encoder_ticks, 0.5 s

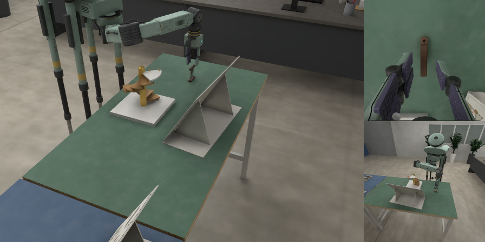R joints 31 108 -83 112 -70 90 157, 619 202 111, 0 -1 -100, 97 25 -1, 36. Torso joints 612. Base. Camera 1628 -1173 947, -50 64 -58, 78 62 1
2406,3280,1107,3322,1249,3074,3839,36,612,0,0,2048

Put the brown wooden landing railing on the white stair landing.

2413,3273,1103,3330,1242,3065,3837,36,612,0,0,2048
